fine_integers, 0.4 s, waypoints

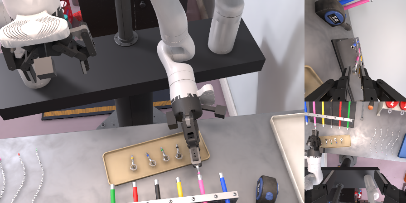R 421 -185 1155, 0 0 -100, 0 -100 0, 85. L 529 69 899, 98 -11 -14, 11 -24 97, 23. Camera 836 -104 1609, -56 13 -82, 23 97 -1
42082,-18518,115486,-31406,-5,-29,8529,52916,6855,89880,15297,10819,12161,2299

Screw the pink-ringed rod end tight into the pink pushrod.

42106,-18524,115487,-31414,-1,-11,8538,53035,6820,89720,16457,9553,13249,863
